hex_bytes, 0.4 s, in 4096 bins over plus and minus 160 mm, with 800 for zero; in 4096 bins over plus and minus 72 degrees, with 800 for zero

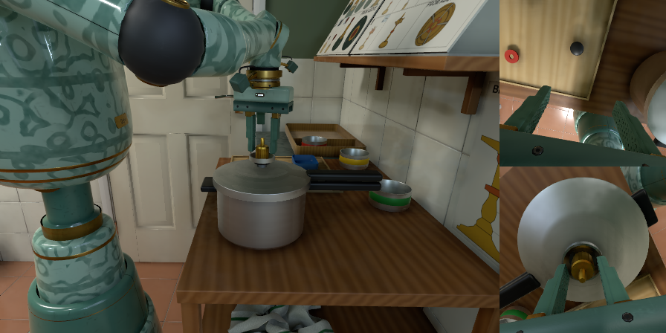R 29 175 621, 0 100 -1, -94 1 34, 36. L 31 157 855, 0 100 0, 0 0 -100, 78. Base. Camera 1207, 0 33 94, 100 -1 0

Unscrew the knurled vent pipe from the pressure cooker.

7FC8028028087FED48AB1800800800800800800498800800800
